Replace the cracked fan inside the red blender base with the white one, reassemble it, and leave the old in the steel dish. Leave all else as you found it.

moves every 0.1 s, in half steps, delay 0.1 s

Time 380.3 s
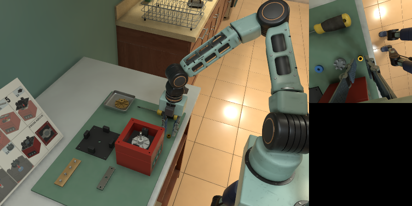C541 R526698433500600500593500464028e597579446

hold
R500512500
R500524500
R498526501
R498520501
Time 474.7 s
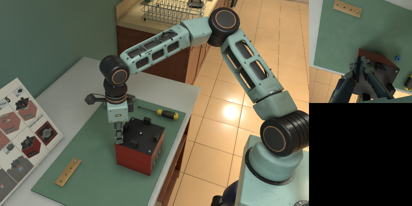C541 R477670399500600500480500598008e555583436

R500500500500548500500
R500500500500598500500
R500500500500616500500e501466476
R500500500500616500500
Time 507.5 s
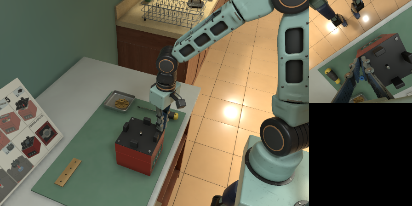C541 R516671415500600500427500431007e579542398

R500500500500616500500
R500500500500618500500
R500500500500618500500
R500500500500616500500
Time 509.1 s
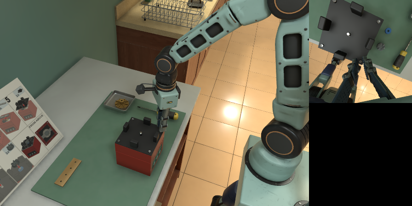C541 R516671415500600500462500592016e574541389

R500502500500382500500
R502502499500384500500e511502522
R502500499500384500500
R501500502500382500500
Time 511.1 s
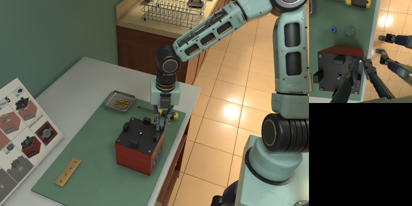C541 R515671415500600500599500513016e588553422

R500500500501384502500
R502502499500384500500
R499502498500384500500
R500500500500384500500e510554548
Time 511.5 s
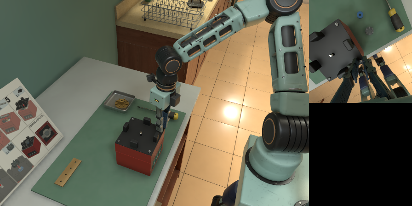C541 R516671415500600500552500585016e592562433

R501500502500398500484
R500500500500482500500
R500500500500570500500
R500500500502610499500
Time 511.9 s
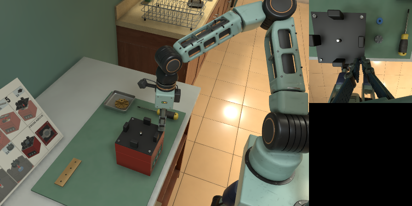C541 R516671415500600500517500599008e594570440

R500500500500618500500e486452454
R500500500500620500500
R500500500500618500500
R500500500499616498500
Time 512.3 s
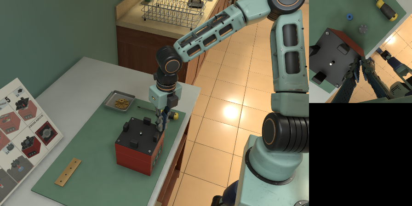C541 R516671415499600500587501548008e591559430

R500500500499616498500
R500500500502616499500e479466446
R500500500502618499500
R500500500500616500500
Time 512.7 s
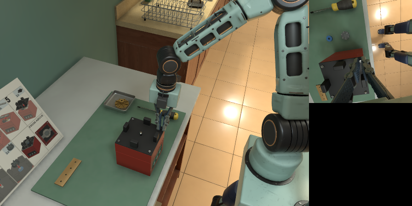C541 R516671415500600500593500463008e587550418

R500500500500616500500
R500500500499618498500
R500500500499616498500e484486463
R500500500500616500500
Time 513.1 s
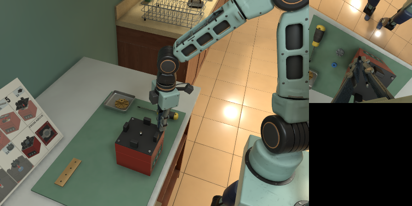C541 R516671415500600500540500408008e583545407

R500500500500616500500
R500500500500618500500
R500500500500618500500e489494477
R500500500499616498500
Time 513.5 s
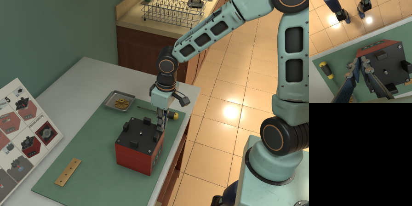C541 R516671415500600500454500411008e579543399

R500500500499618498500
R500500500500618500500
R500500500500616500500
R500500500500616500500
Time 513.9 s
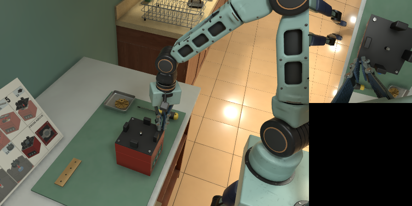C541 R516671415500600500400500491008e577542395

R500500500500616500500
R500500500500616500500e494498490
R500500500500618500500
R500500500500616500500
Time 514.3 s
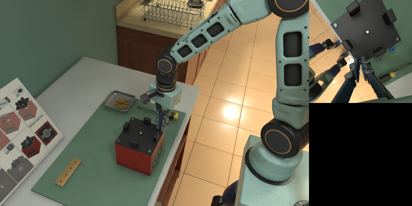C541 R516671415500600500430500572008e575541391

R500500500500608500500
R500500500500568500500
R500500500500524500500
hold
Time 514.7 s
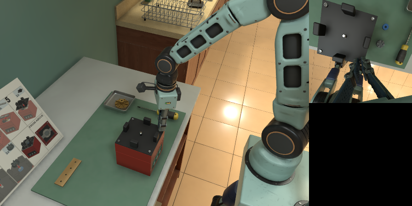C541 R516671415500600500486500599008e574540388

hold
R500498500500450500510
R500498500500400500508
R500498500500384500500e509502518
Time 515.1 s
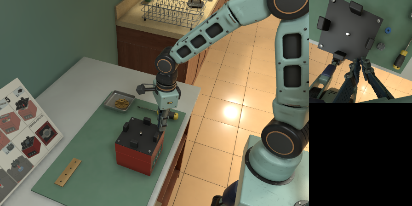C541 R516671415500600500462500592010e574540389

R500500500500384500500
R500500500500382500500
R499500498500382500500
R500500500500382500500e510504520
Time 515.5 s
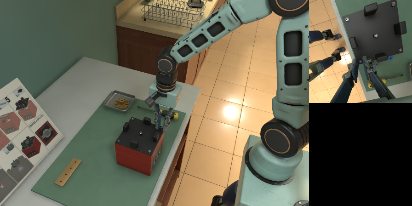C541 R516671415500600500404500528016e576541392

R501500502500384500500
R500500500500384500500
R499500498500384500500e511506523
R500500500500382500500
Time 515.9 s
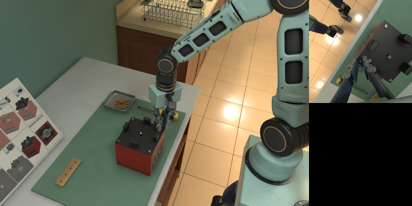C541 R516671415500600500417500444016e578542396

R501500502500382500500
R500500500500382500500e513508529
R500500500500384500500
R500502500500384500500
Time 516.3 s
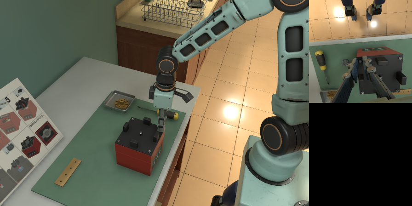C541 R516671415500600500482500402016e580543402

R500502500500382500500e518514540
R500500500500384500500
R500500500500384500500
R499500498500382500500e520526552
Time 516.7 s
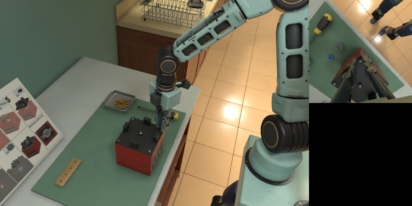C541 R516671415500600500564500423016e584546410

R500500500500384500500
R501500502500384500500
R500500500500382500500
R500500500500382500500
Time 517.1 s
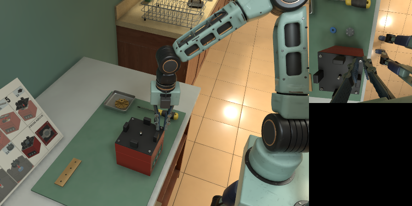C541 R516671415500600500599500513016e588552421

R500502500500384500500e518548557
R500502500500384500500
R500502500500384500500
R500502500500382500500
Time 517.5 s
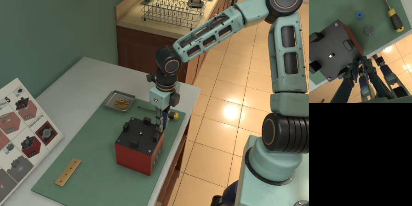C541 R515671415500600500562500579016e592562433

R500502500500400500484
R500500500500482500500
R501500497500570500500e496472478
R501500497500610500500
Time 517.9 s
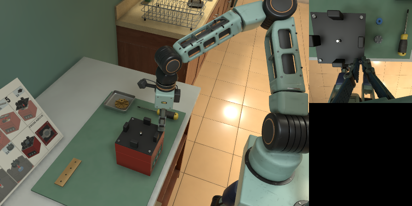C541 R515671416500600500509500600010e593569439

R500500500500618500500
R500500500499618498500
R500500500500618500500
R500500500500618500500
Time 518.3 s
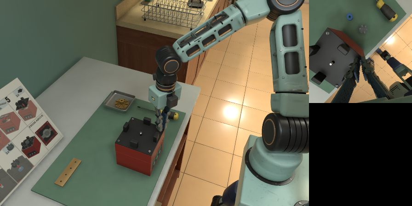C541 R515671415500600500587500549008e591559430

R499500498500616500500e482462447
R499500498500616500500
R499500498500618500500
R499500498500618500500
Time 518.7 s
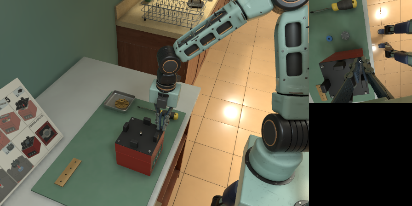C541 R516671415500600500593500463007e587550418

R500500500500616500500e481480456
R500500500499614498500
R500500500499618498500
R500500500500616500500
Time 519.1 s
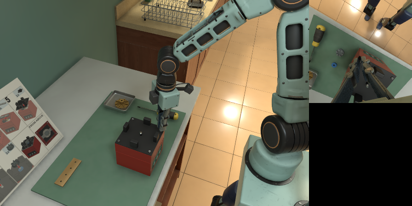C541 R516671415500600500540500408008e583545407

R500500500500618500500
R500500500500616500500e488494475
R500500500500616500500
R500500500500616500500
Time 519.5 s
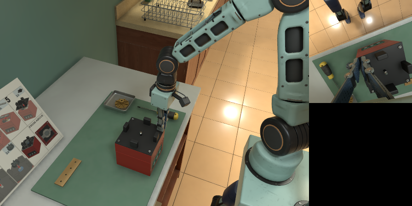C541 R516671415500600500445500417007e579543400

R500500500499618498500
R500500500499618498500
R500500500500616500500
R500500500500616500500e495498487
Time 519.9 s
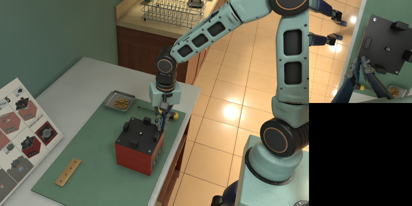C541 R516671415500600500400500491008e577542395

R500500500500618500500
R500500500500616500500
R500500500500616500500
R500500500500618500500
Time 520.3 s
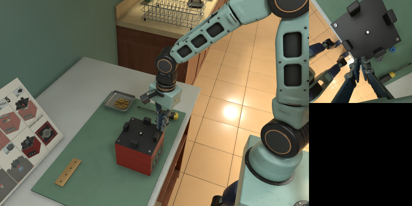C541 R516671415500600500430500571008e575541391

R500500500500610500500
R500500500500568500500
R500500500500522500500
hold
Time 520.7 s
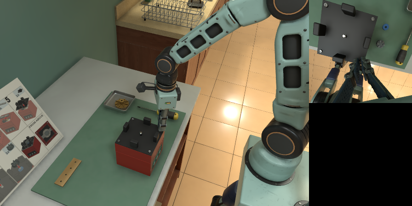C541 R516671415500600500486500599008e574541388

hold
R500498500500450500510
R500498500500402500508e508500516
R500498500502384499500
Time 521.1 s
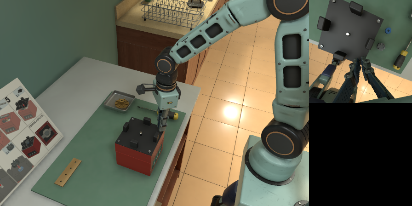C541 R515671415500600500462500592010e574541388

R501500502502382499500
R500500500500382500500
R500500500500382500500e511504522
R500500500500382500500
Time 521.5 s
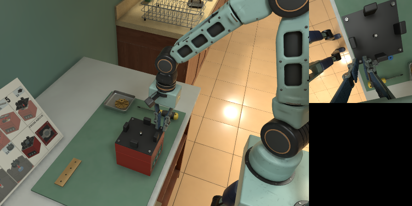C541 R516671415500600500404500529016e575541391

R500500500500384500500
R500500500500382500500
R500500500500382500500
R500500500500382500500e510506526
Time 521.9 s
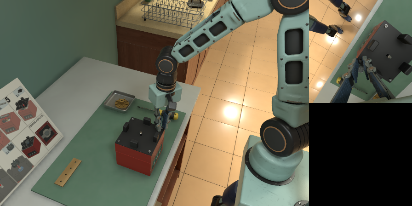C541 R516671415500600500418500443016e578542396

R500500500500384500500
R500500500500384500500
R500500500500384500500e515512533
R500500500500382500500
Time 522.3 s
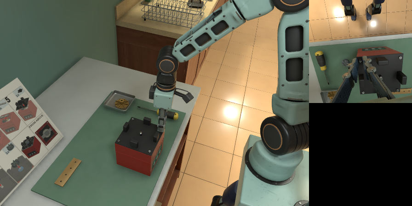C541 R516671415500600500492500400016e580543401

R500500500500384500500
R500500500500384500500e516516541
R500500500500384500500
R500502500500384500500e520524550
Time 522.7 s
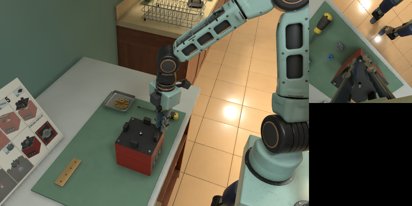C541 R516671415500600500572500431016e584546410

R500502500500382500500
R500500500500384500500
R500500500501384502500e521538554
R500500500501384502500
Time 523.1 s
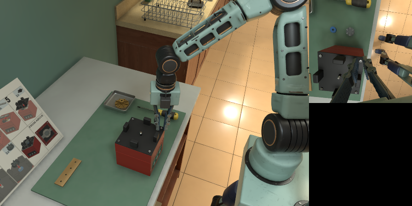C541 R515671415500600500600500502016e588552421

R502500499500382500500
R502502499500384500500
R500504500500384500500
R500502500500382500500e509556550
